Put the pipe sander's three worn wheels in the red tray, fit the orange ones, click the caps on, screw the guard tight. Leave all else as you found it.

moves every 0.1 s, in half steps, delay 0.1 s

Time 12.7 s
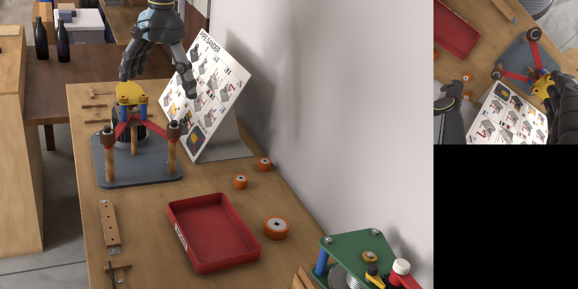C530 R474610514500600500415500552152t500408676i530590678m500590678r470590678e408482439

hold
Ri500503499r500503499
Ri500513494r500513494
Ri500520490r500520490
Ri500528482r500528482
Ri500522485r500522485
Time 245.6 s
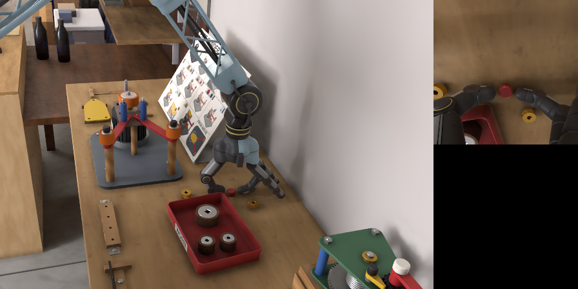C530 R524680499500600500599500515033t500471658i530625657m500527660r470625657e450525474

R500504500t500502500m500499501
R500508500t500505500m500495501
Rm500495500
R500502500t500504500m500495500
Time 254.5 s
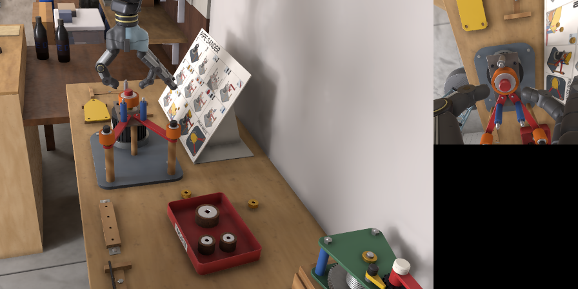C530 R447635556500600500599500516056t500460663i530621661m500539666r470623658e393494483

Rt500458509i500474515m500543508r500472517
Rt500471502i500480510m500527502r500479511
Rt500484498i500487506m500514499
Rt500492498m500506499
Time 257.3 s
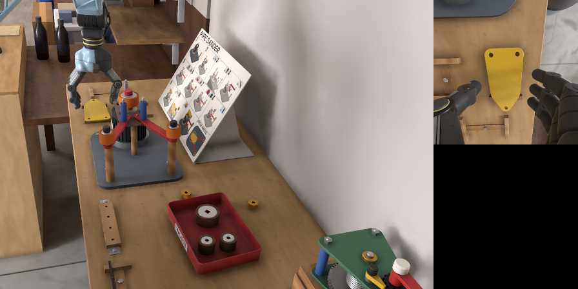C530 R411668598497600499404497472091t500442676i530556678m500556679r470556678e421529507

hold
hold
hold
R503514501t500501500i500499500m500499500r500498500
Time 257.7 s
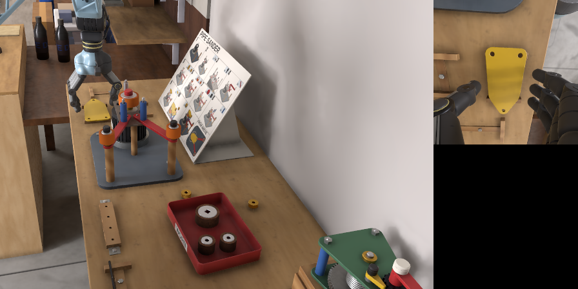C530 R411669598498600499405498467091t500441676i530556678m500556679r470557678e421529507

R504526499t500505500i500495500m500496500r500495500
R502534499t500508500i500492500m500492500r500492500
R500530500t500511500i500489500m500489500r500489500e512522507
R500518500t500511500i500489500m500488500r500488500e511516505
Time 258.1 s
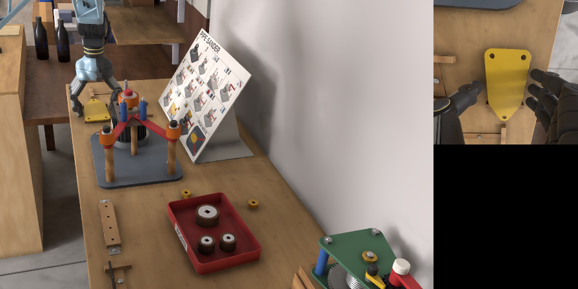C530 R411674598498600499405498468082t500446676i530551678m500551679r470551678e422532509

R502508499t500500499i500500499m500500499r500499500e506506501
Rt500503500i500499500m500500499r500500499e501502502
Rt500507499i500498499m500499499r500499499
R500504500t500511499i500495500m500495500r500496500
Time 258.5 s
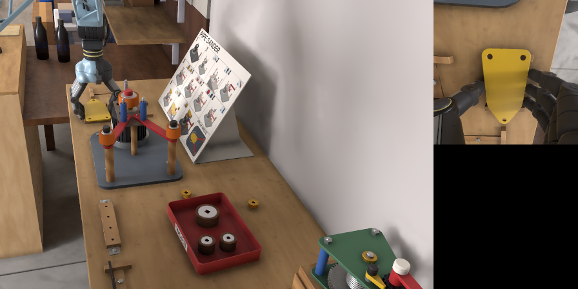C530 R412675598499600500405499468074t500450676i530547678m500547678r470546678e423534509

hold
R497504499499500503500t500512499i500493500m500494500r500494500
R499502498m500494500
R499490498i500493499
R498474497m500494499
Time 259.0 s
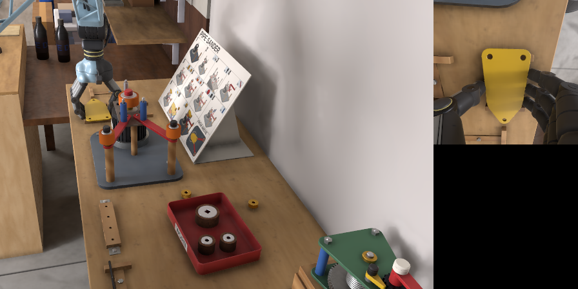C530 R412675598498600500405498468071t500452676i530546678m500545678r470545678e423534509

R499444491r500494499
R501422483
R498404465
R499398448
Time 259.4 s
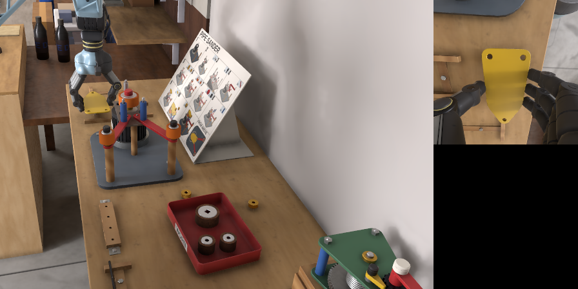C530 R411666596498600500405498468070t500452676i530546678m500545678r470544678e422527504

R502398431
R505404420
R515414413
R525420411
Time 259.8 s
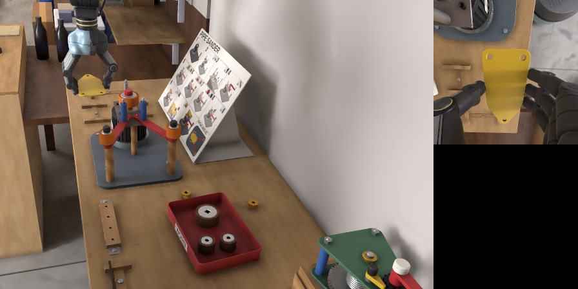C530 R412646583498600500405498468070t500452676i530546678m500545678r470544678e420510488

R545428412
R562436416
R582448429
R597460443
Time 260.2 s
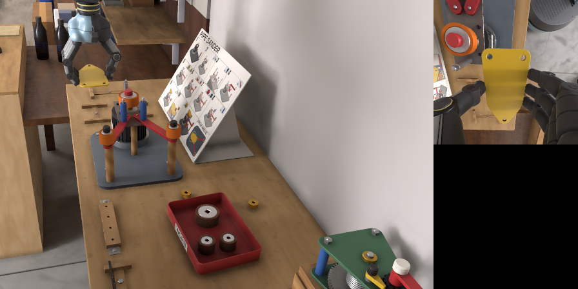C530 R420631565498600500405499467070t500452676i530546678m500545678r470544678e418497469

R606476461
R602492473
R578512484
R549524491
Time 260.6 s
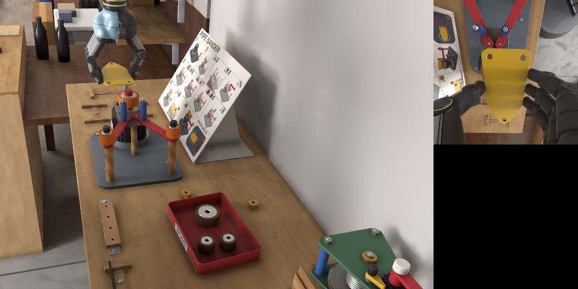C530 R440625556498600500406498467070t500452676i530546678m500545678r470544678e423495460

R522520497
hold
hold
hold
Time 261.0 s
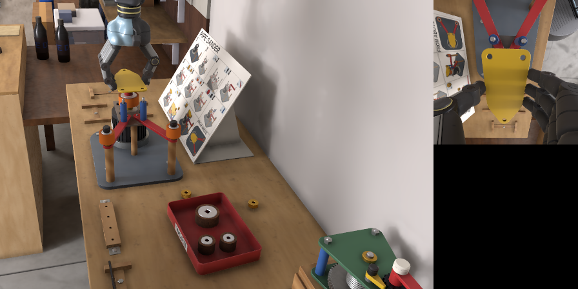C530 R447628555498600499406497467070t500452676i530546678m500545678r470544678e427498460

R504500488
R506502477500502500500
R508502468500504500500
R506504469
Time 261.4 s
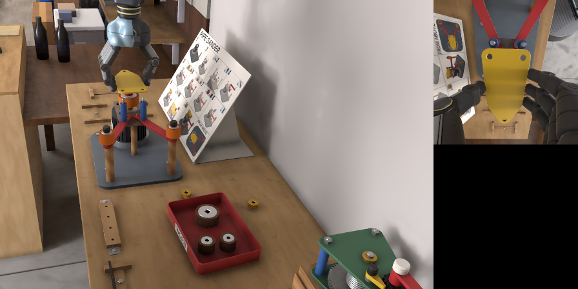C530 R448629553498600499405498468070t500452676i530546678m500545678r470544678e427497459

R506508479500502500500
R502512492
R500512500
R500510500
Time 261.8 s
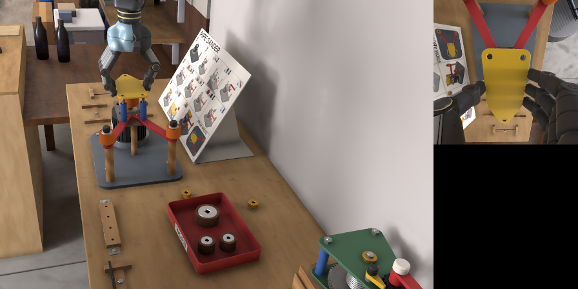C530 R449630549498600500405498470070t500452676i530546678m500545678r470544678e427496457

R500504500
R500502500
hold
hold
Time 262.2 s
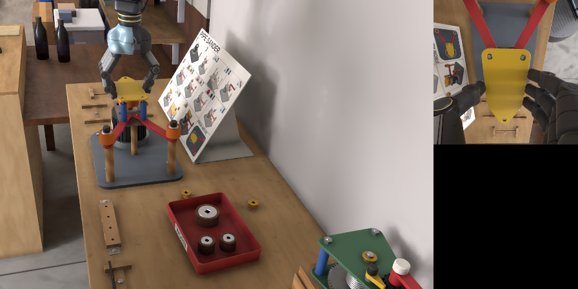C530 R449632549498600499405498469070t500452676i530546678m500545678r470544678e427497457

R500500500
R500502500
R500504500500498500500
R499504498
R500504500500500500500
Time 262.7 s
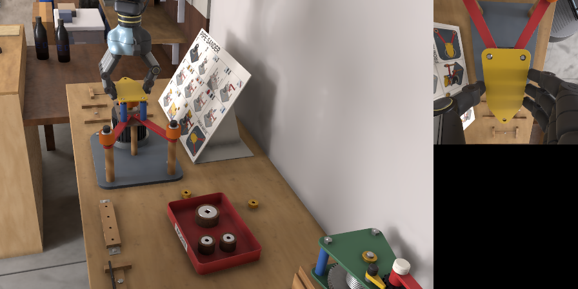C530 R449633549498600499405498469070t500452676i530546678m500545678r470544678e427497458

R500504500500504500500
R500504500500502500500
R499506498500498500500
hold
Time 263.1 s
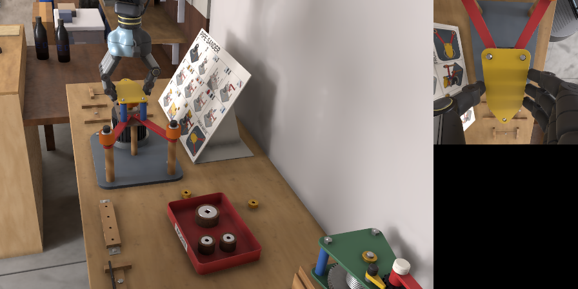C530 R449634549498600499405498470070t500452676i530545678m500545678r470544678e428497458

R500504500500500500500
hold
hold
R500500500
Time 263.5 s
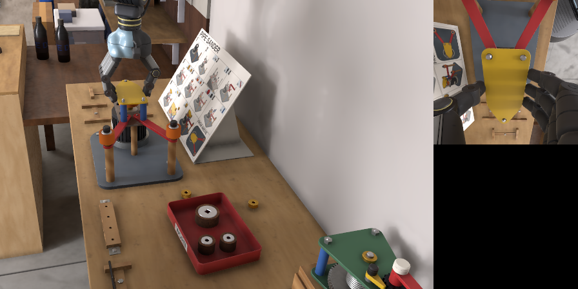C530 R449634549498600499405498469070t500451676i530546678m500545678r470544678e428498458

hold
Rt500509499i500495500m500496500r500496500
Rt500503500i500498500m500499500r500499500
R500498500t500499500i500501500m500501500r500501500
hold
R500498500501500497500t500499500i500501500m500501500r500501500
Rt500499500i500501500m500501500r500501500
Rt500497500i500503500m500503500r500503500
R500486500t500493500i500507500m500507500r500508500
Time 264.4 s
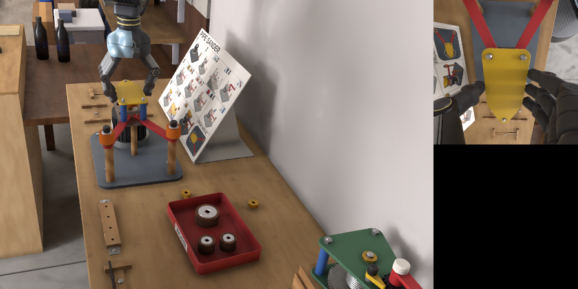C530 R449634549499600500405499469074t500449676i530547678m500546678r470546678e427497458

R500472500502500499500t500490500i500509500m500510500r500511500
R499462498t500489500i500511500m500512500r500512500
R499466498t500491500i500510500m500510500r500510500
R500480500
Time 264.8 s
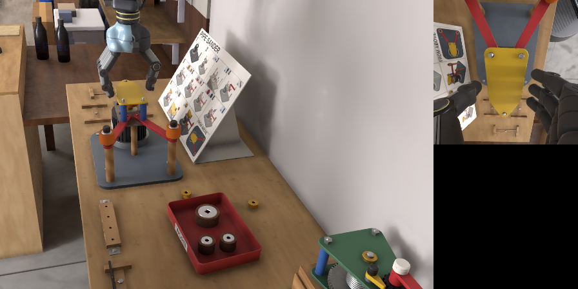C530 R449629549500600501405500469091t500441676i530556678m500556678r470556678e425495456

hold
R500498500499500498500
Rr500501500
hold
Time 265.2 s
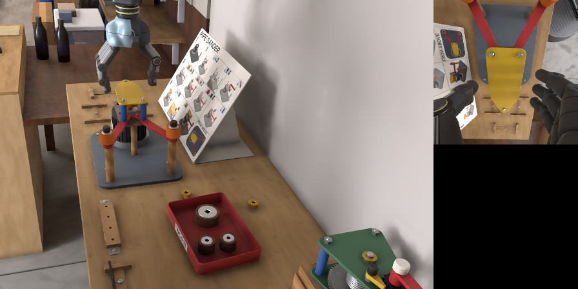C530 R449627549500600500405500469102t500436676i530562678m500562678r470561678e424494455

Rm500501500r500501500
Rt500495501i500510500m500505501r500510500
Rt500486502i500525497m500514502r500528497
Rt500478502i500546489m500522501r500542492
